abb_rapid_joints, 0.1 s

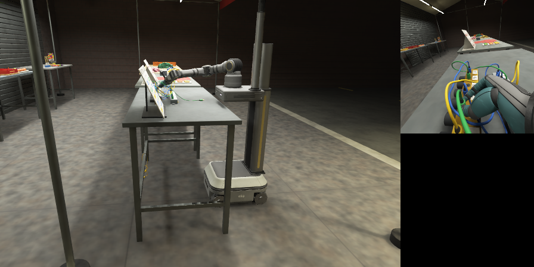R joints 56 102 88 89 22 -88 -21, 634 -180 907, 76 -13 -63, -23 -97 -8, 3, tips 11 27 105, 13 47 105, 6 38 52. Torso joints 576. Base. Camera 621 1943 1203, -15 -94 -31, -99 15 2
MoveAbsJ [56.1,101.8,87.8,89.0,21.6,-87.8,-21.0], vmax, fine, tool0;
g_MoveTo 2.6;
Set_thumb [10.6,27.2,104.9];
Set_index [13.5,47.1,105.3];
Set_middle [5.5,37.9,52.0];
Set_torso [576.0];
Set_base [0.0,0.0,0.0];

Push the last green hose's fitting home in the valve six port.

MoveAbsJ [56.0,101.9,87.7,88.8,21.6,-87.7,-21.0], vmax, fine, tool0;
g_MoveTo 0.0;
Set_thumb [15.0,49.6,96.5];
Set_index [17.2,27.2,96.6];
